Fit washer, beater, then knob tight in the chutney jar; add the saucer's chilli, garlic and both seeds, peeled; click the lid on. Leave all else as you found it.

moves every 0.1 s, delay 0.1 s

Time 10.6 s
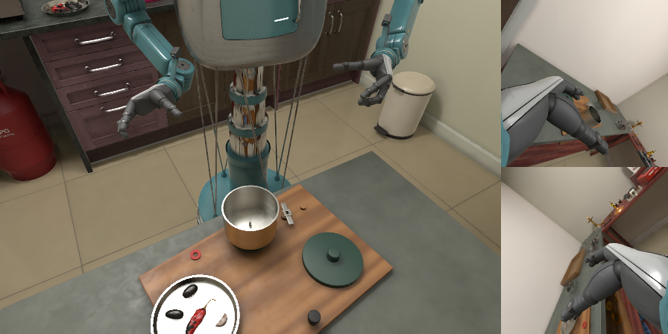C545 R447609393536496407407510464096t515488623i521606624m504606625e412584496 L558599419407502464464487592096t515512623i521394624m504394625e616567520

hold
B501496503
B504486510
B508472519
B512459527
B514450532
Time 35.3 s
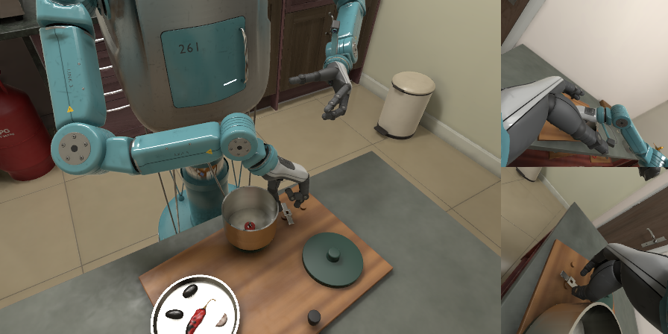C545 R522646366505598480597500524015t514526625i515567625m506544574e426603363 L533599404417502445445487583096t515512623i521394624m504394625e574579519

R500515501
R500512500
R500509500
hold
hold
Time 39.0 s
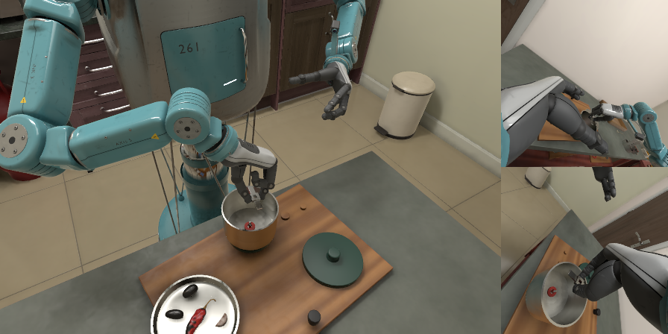C545 R503626355507598480596499529006t515529624i516556625m506544563e408594355 L533599404417502445445487583096t515512623i521394624m504394625e574579519

R497528498
R499523499
R500515500
R501507501
hold
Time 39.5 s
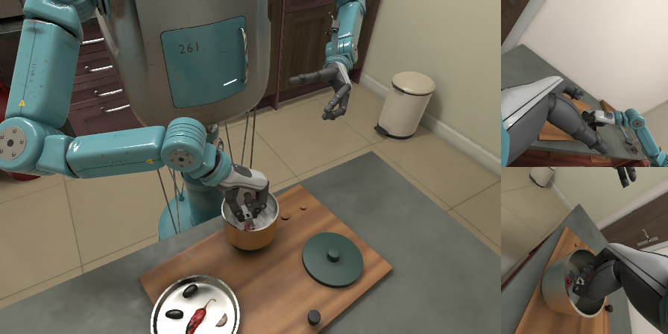C545 R501638353506598480595500530006t515529624i516556625m506544563e405598358 L533599404417503445445487583096t515512623i521394624m504394625e574579519

R500500500
hold
R500502500500501500500
R502506501500503500500
R503508502
R502507501500502500500
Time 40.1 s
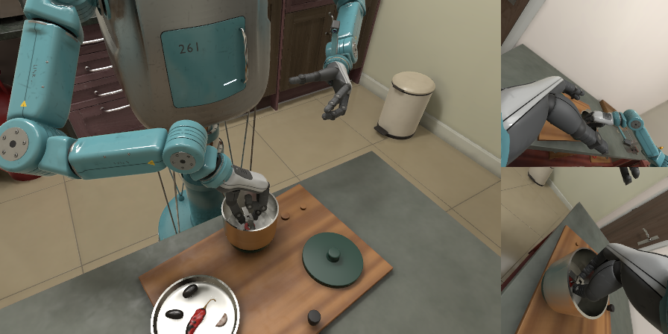C545 R501640354506598480596500528006t515529624i516556625m506544563e405599359 L533599404417502445445487583096t515512623i521394624m504394625e574579519

R501507500
R500507500
R500506500
R500505500
R500505500
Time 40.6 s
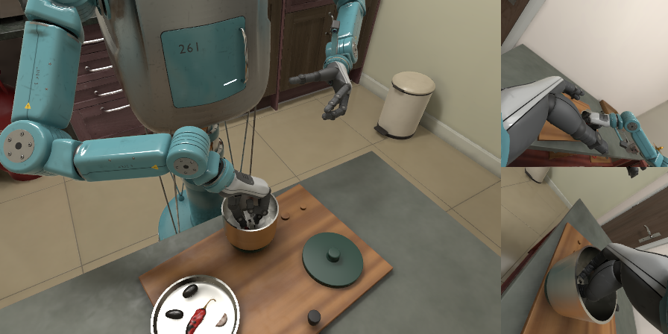C545 R502644354505598480596500527006t515529624i516556625m506544563e405600360 L533599404417502445445487583096t515512623i521394624m504394625e574579519

R500506500
R500505500
hold
hold
Rt501510498i502490497m500501499
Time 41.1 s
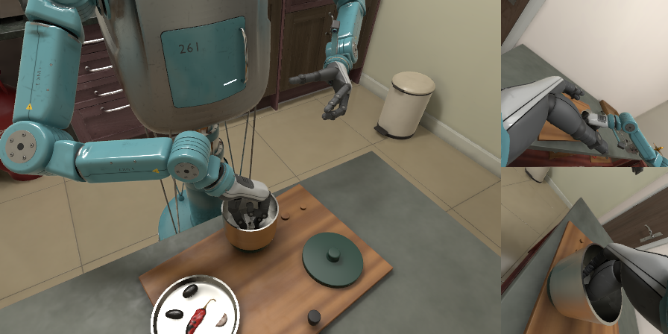C545 R502646354505598480596500527006t515529624i516556625m506544563e405601361 L533599404417502445445487583096t515512623i521394624m504394625e574579519

Rt500503499i500497499m500501500
Rt500499500i500501500m500499500
Rt500499500i500501500m500499500
Rt500499500i500502500
Rt500498500i499503500
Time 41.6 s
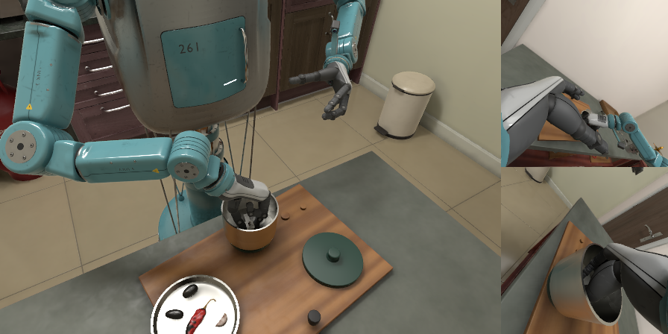C545 R502646354505598480596500527009t515527624i516558626m506544563e405601361 L533599404417502445445487583096t515512623i521394624m504394625e574579519

Rt500496500i499505500
hold
Rt500499500i499504500
Rt500502500
R500499500t501504500i500502500
R500494500
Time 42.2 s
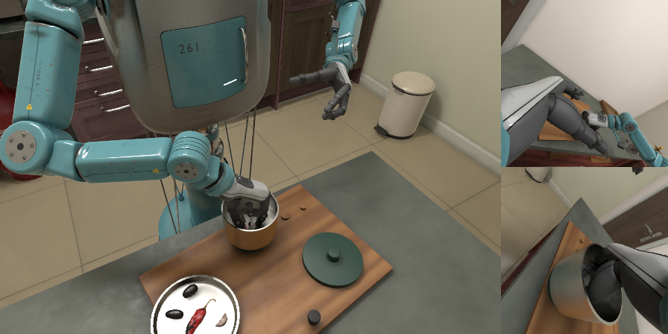C545 R502646354505598480596500527014t515524624i515562625m506544563e405601361 L533599404417502445445487583096t515512623i521394624m504394625e574579519

R500487500t500502500i500502500m500500502
R500478500i500503500m500499507e500491492
R501471500i500502500m500500505e501488490
R500468500m500500504
R500469500m500500502
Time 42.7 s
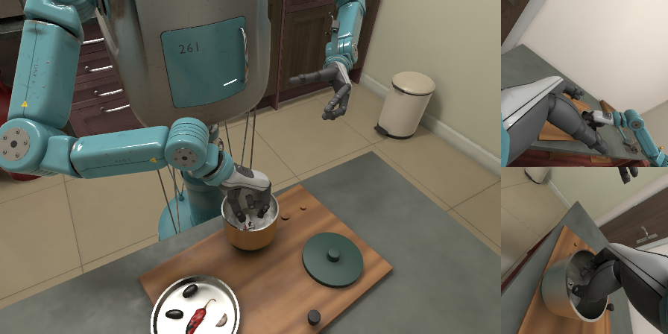C545 R502637354505598480596500527012t515528624i515566625m506543568e406597358 L533599404417502445445487583096t515512623i521394624m504394625e574579519

R500475500m500500502
R500483500m500500502
R500492500m500500502
Rm500500502
R500500500m500500502
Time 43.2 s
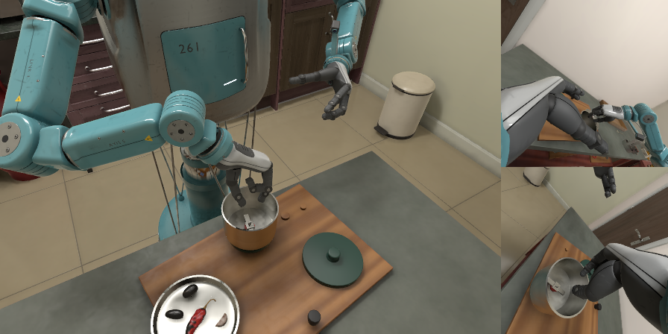C545 R502626354505598480596500527012t515527624i515566625m507543571e407593355 L533599404417502445445487583096t515512623i521394624m504394625e574579519

Rm500500502
Rm500500502
L501502499500499499500
Rm500501501 L504506496500496497500
L508511491500493494500
L510516487501490492500
L510520484502489490500
